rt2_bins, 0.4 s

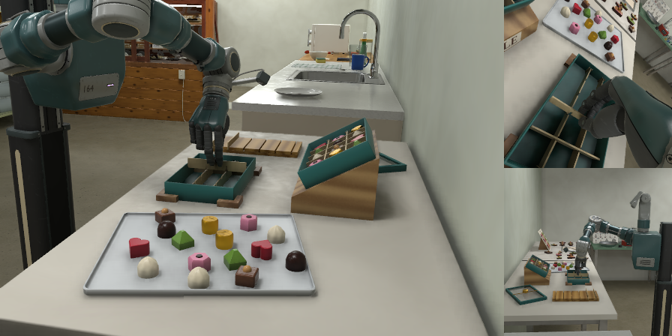R 458 -8 52, 0 3 -100, 27 -96 -3, 0, tips 15 39 125, 24 54 126, 6 54 125, -10 40 63, -21 39 57. Base. Camera 992 -927 352, -42 86 -29, 90 44 3

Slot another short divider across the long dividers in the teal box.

0 128 128 118 130 126 128 255 128 128 128 128 128 128 128 128 128 128 128 128 128 128 128 128 128 128
